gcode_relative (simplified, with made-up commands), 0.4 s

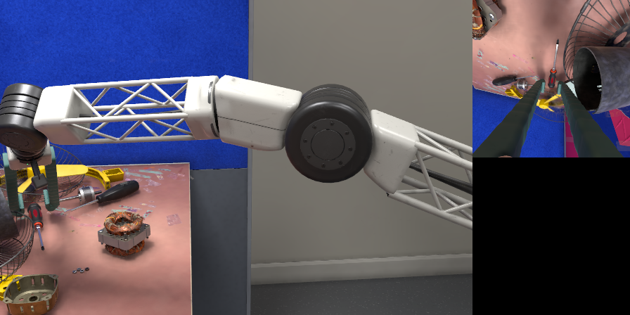R 1355 437 804, 64 -31 -70, 44 90 0, 46. Camera 246 1014 1363, 60 -71 -36, -77 -64 0

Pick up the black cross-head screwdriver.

G91 G1 X11.2 Y-5.2 Z-19.7 A0.4 B0.6 C0.3 S46.3
